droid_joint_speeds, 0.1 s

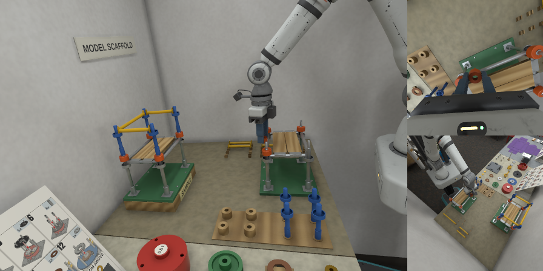R joints -13 21 116 0 42 17, 509 99 985, 1 0 -100, -7 -100 0, 29. Torso joints 528. Base. Camera 262 864 1317, 50 -79 -35, -86 -49 -14

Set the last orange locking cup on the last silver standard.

[-0.13, -0.60, 0.49, 0.01, 0.08, -0.47, 1.00, 0.000, 0.000, 0.000, 0.00]
